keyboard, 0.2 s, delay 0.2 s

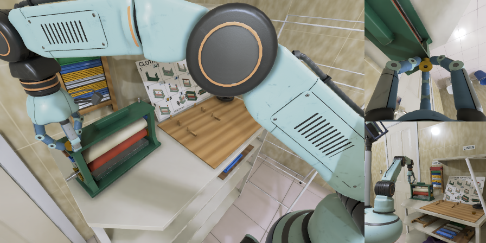R -273 317 318, 1 100 0, -18 0 -98, 24, tips 0 -19 146, 17 9 146, -18 11 146. Base. Camera 524, 2 60 80, 100 -3 0

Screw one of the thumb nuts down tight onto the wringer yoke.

> e24 x15
